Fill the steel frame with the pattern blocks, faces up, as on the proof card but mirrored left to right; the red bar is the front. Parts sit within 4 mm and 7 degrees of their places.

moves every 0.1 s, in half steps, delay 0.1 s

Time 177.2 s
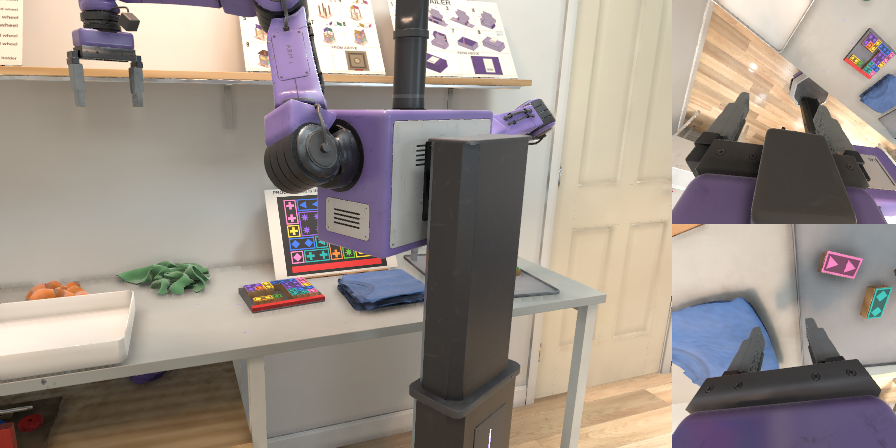C513 R573613606500600500596500526058e631503576 L393500485500600500572500570094e476456479

R637506536500508500500
R625514532e508470471
R608522528499506498500
R586530522
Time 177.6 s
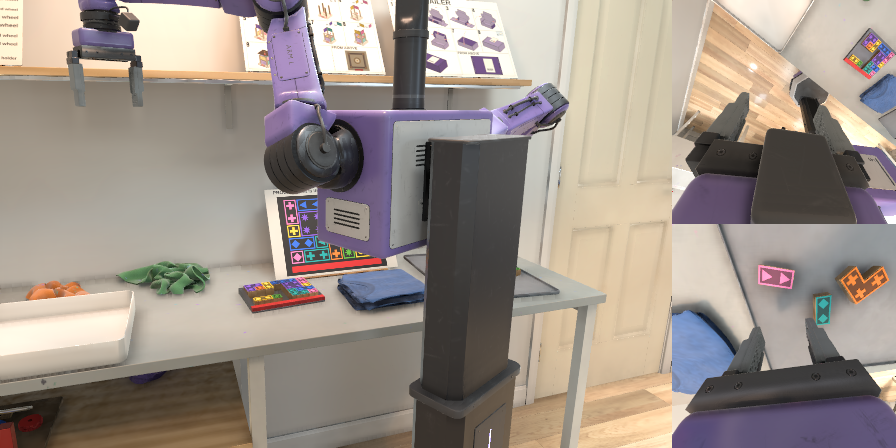C513 R594614611499600500597501523058e633497570 L393500485500600500572500570094e476456479

R565534517501504497500
R544534513
R528530506
R514524503
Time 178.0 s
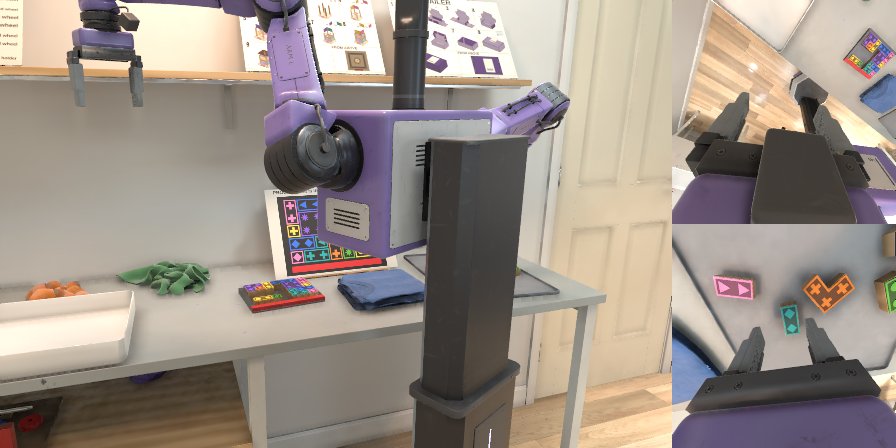C513 R604619614500600500598500521058e634499571 L393500485500600500572500570094e476456479

R506516500
R503508501
hold
hold
